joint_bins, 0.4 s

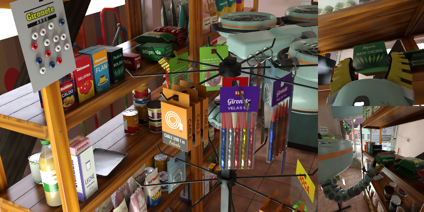R joints 58 6 15 24 20 10 19, 450 -392 417, 42 -40 81, -68 -73 -2, 71. Torso joints 690. Camera 889 1190 898, -22 -89 -40, -96 26 -5

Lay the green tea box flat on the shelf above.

122 131 130 124 127 129 130 174 128
